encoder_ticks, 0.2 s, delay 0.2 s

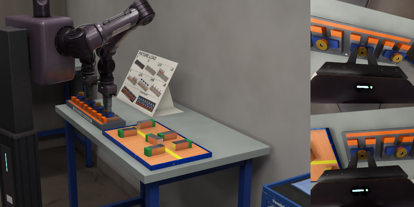R joints 115 20 -132 128 -50 0 -155, 327 -90 65, 0 0 -100, 27 96 0, 27. L joints 92 39 -107 115 -74 -5 155, 394 132 64, 0 -1 -100, 19 98 -1, 29. Torso joints 789. Base. Camera -1131 -1803 744, 69 66 -28, 69 -72 0
3354,2271,548,3500,1477,2049,285,27,3094,2490,828,3361,1201,1986,3809,29,789,0,0,2048

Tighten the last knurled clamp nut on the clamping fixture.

3343,2283,559,3501,1461,2045,390,17,3101,2488,821,3363,1203,1985,3699,17,789,0,0,2048
